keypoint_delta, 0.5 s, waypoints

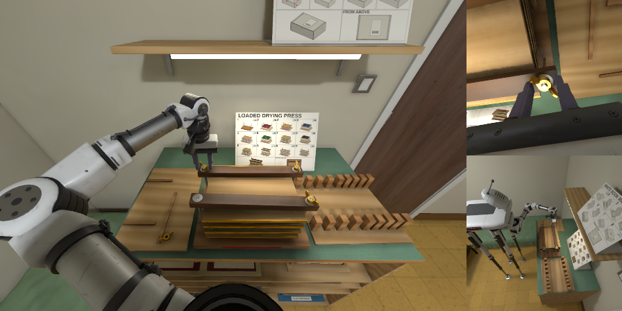R -108 406 442, 0 100 -1, -100 0 -6, 36. Base. Head 0 39. Camera 614, 0 63 78, 100 0 0

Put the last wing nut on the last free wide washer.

R498479498507499498493499500 B500500500
